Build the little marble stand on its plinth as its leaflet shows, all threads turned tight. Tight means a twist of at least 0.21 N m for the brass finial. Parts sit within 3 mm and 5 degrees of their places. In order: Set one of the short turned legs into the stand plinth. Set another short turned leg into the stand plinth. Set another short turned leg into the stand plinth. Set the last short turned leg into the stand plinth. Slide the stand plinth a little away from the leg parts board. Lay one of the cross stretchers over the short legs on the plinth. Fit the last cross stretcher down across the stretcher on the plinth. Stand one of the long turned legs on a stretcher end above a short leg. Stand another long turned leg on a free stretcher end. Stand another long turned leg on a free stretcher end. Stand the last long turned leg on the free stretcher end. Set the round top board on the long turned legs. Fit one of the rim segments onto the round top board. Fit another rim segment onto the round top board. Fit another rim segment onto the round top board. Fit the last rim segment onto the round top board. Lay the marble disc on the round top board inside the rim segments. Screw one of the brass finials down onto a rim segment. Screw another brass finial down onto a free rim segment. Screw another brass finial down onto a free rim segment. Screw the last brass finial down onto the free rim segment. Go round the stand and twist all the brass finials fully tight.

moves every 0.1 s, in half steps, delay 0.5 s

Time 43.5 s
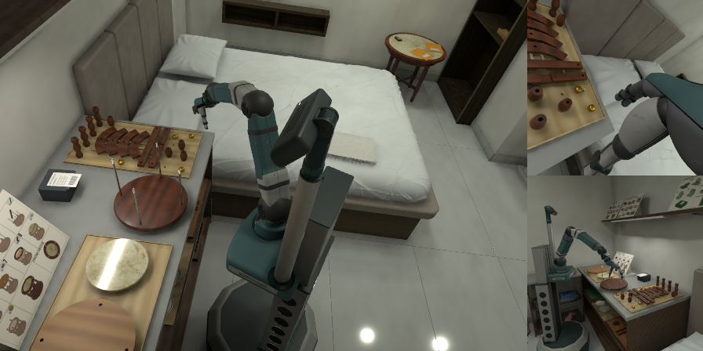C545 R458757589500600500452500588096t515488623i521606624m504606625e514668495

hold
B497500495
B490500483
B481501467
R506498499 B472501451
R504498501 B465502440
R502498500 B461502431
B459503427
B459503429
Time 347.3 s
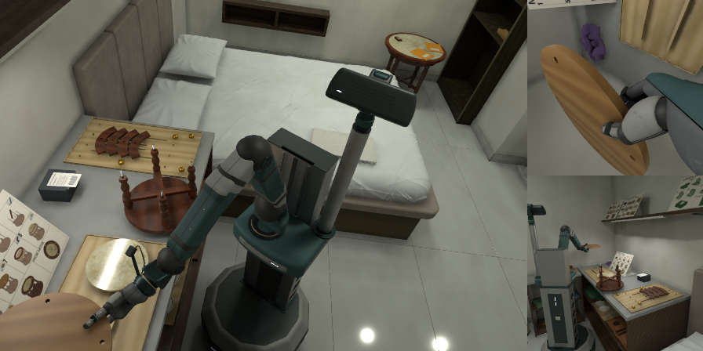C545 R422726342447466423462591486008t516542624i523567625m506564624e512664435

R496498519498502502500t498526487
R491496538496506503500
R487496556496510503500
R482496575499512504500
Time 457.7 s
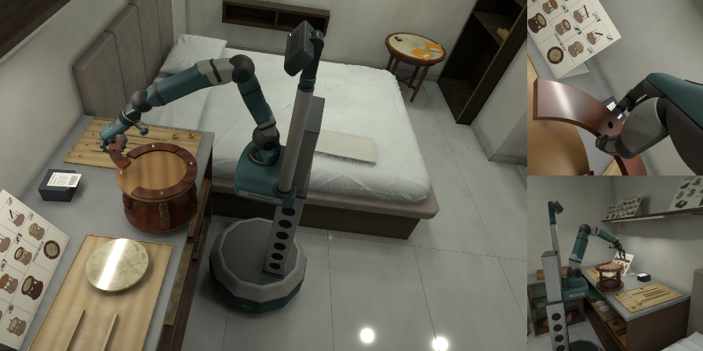C545 R389742507492600505407495463021t515522624i515571625m506545563e500664542

hold
R500506498
hold
R500500500
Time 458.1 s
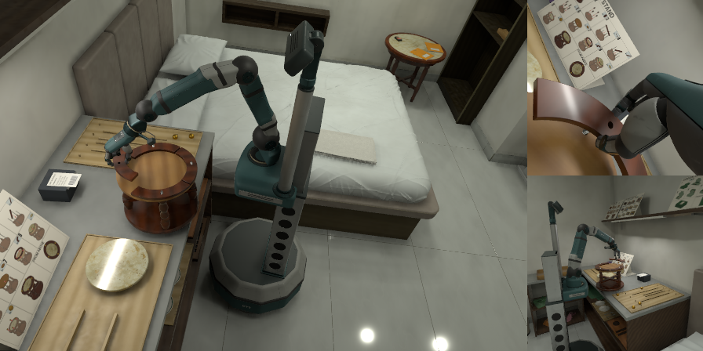C545 R395747497493600504410495457021t515522624i515571625m506545563e501664540

hold
R502502500
R504504499
R504504499
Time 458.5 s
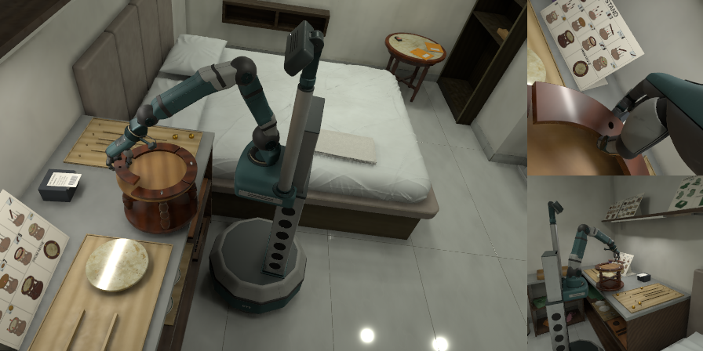C545 R395749496493600504410495457020t513523624i515571625m506545563e500665539

R502504500
R500506500
R498508500
R500508500
R500510500t504529491
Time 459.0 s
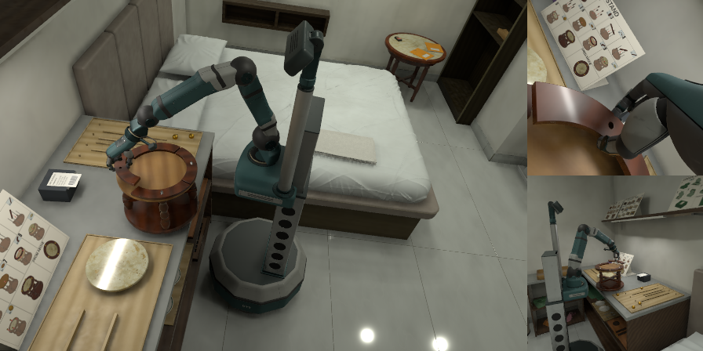C545 R396750496493600504410495457020t513523624i515571625m506545563e500664539

R500510500
R500510502
R500510502
R500510500
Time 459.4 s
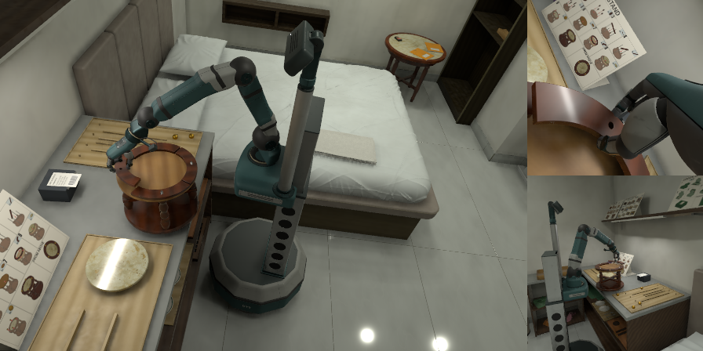C545 R396751496493600504410495457020t513523624i515571625m506545563e499665539

R500510500
R500510500
R500508500
R500508500
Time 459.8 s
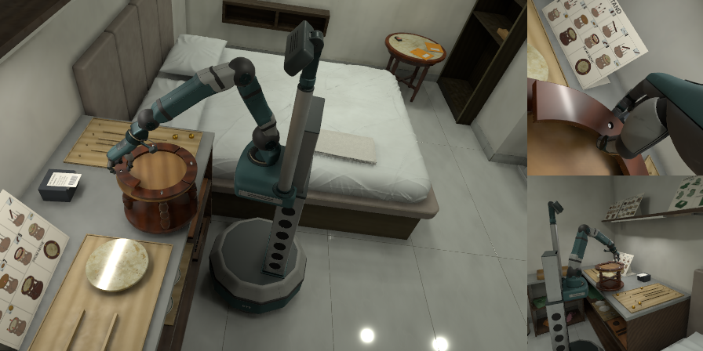C545 R396753496493600504410495457020t514522624i515571625m506545563e499665539

R500508500
R500500500
hold
hold
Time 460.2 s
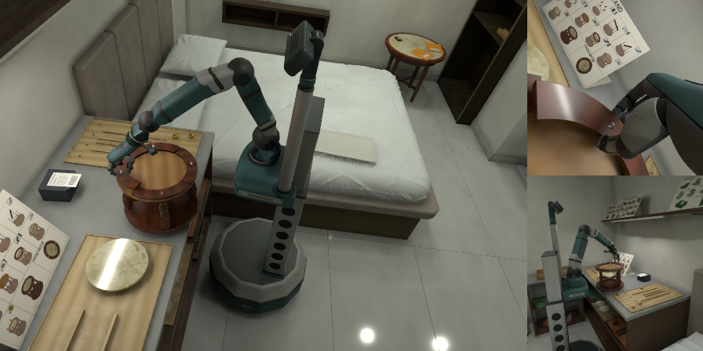C545 R396755496493600504410495457020t514523624i515571625m506545563e498665539

hold
hold
hold
Rt503528491i504473491
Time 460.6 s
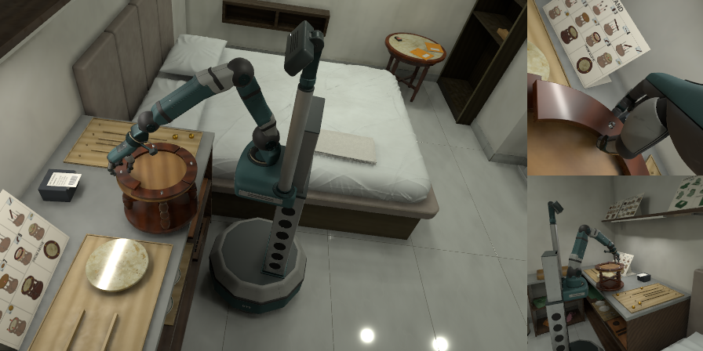C545 R396755496493600504410495457020t514523624i515571625m506545563e498666539

Rt502514497i502486497
Rt500499500i500501500
Rt500498500i500502500
Rt500496500i500504500
Rt500492500i500507500m500499503
Rt501492500i500507500m500500506
Rt501495500i500503500m500500506
Rt501499500m500500506
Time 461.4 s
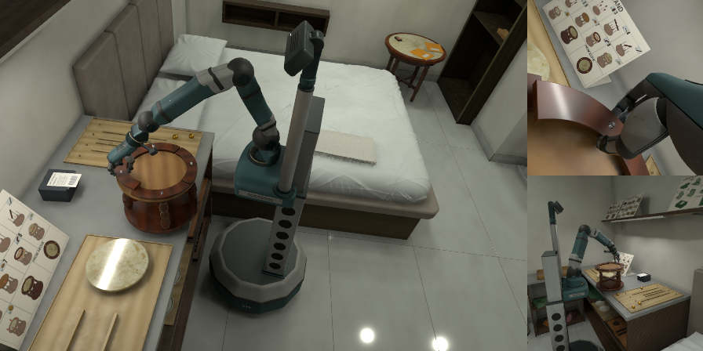C545 R396755496493600504410495457023t514521624i515573625m506545563e498666539

R500494500m500499505
R502486500m500499504
R506472499499500504500
R513462494495500509500
